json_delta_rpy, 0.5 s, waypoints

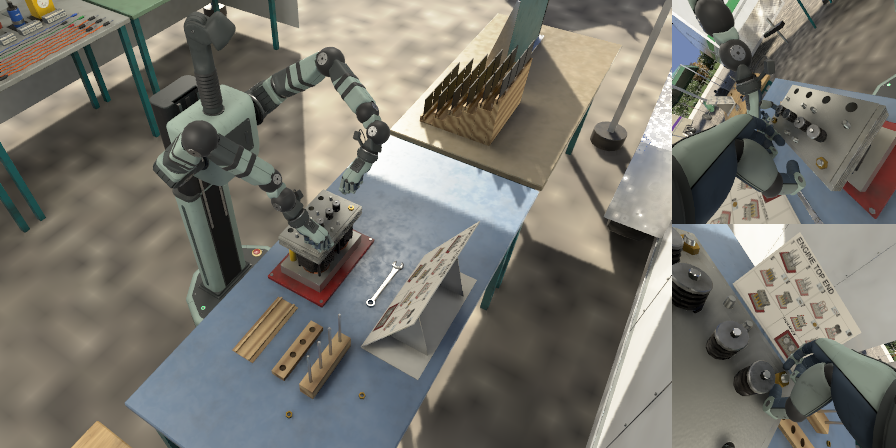R 521 -117 195, -1 0 -100, 99 15 -1, 15, tips 14 20 91, 14 59 92, 5 36 62, -8 34 55. L 522 71 281, 0 0 -100, 21 98 0, 15, tips 14 -20 91, 14 -58 91, 5 -37 63, -8 -34 55. Base. Camera 1148 -945 1428, -38 56 -74, 84 55 -1

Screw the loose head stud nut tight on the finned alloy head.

{"right": {"position": {"x": -0.2, "y": -1.9, "z": -0.9}, "rotation": {"roll": 0.4, "pitch": -0.3, "yaw": 49.6}, "thumb": {"thumb_x": -0.1, "thumb_y": 0.6, "thumb_z": 0.0}, "index": {"index_x": 0.0, "index_y": -0.6, "index_z": -0.2}, "middle": {"middle_x": 0.0, "middle_y": 0.1, "middle_z": -0.7}, "ring": {"ring_x": 0.0, "ring_y": 0.3, "ring_z": -0.4}}, "left": {"position": {"x": -0.1, "y": -1.9, "z": 0.1}, "thumb": {"thumb_x": -0.5, "thumb_y": 0.1, "thumb_z": -0.8}, "index": {"index_x": 0.1, "index_y": 0.0, "index_z": 0.6}, "middle": {"middle_x": 0.0, "middle_y": 0.0, "middle_z": 0.1}, "ring": {"ring_x": 0.0, "ring_y": 0.0, "ring_z": -0.6}}}
